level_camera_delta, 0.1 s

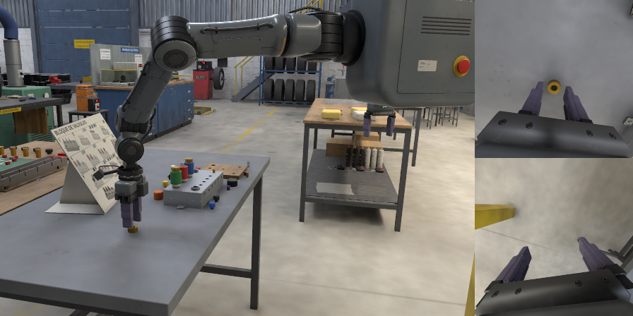R 564 280 1645, 0 100 0, -96 0 -29, 94. L -289 451 1115, 0 100 0, 22 0 98, 41. Base. Camera 485, 0 23 97, 100 -2 0

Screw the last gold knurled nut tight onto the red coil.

R501500500 L500514500 B500500500
